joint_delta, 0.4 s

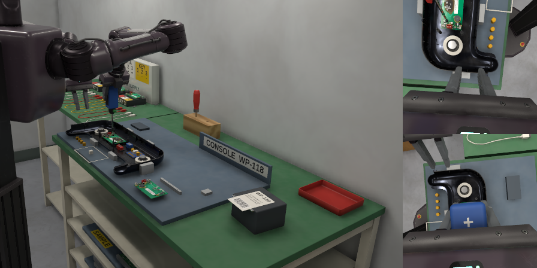R joints 109 47 -107 115 -58 4 106, 496 -90 197, 25 34 -91, 81 -59 0, 42. L joints 106 22 -119 83 -59 35 29, 509 54 130, -20 -28 -94, -81 59 0, 30. Torso joints 773. Base. Camera -1026 -920 664, 90 26 -34, 29 -96 4

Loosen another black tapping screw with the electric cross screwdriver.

R507500492500506502501490 L501500500499499501500500 T499 B500500500
